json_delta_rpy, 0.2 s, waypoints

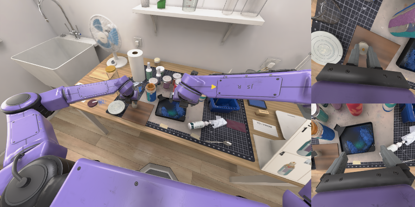R 465 -49 195, 43 -2 -90, -3 -100 0, 94. L 506 245 61, 26 3 -97, 9 -100 0, 24. Base. Head 12 53. Camera 122 15 610, 59 12 -80, 20 -98 0

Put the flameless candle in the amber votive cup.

{"right": {"position": {"x": 0.1, "y": 0.0, "z": -0.1}, "rotation": {"roll": 0.1, "pitch": -0.5, "yaw": 0.7}}, "left": {"position": {"x": 0.2, "y": 0.1, "z": 0.2}, "rotation": {"roll": -0.1, "pitch": -0.3, "yaw": -0.6}}}
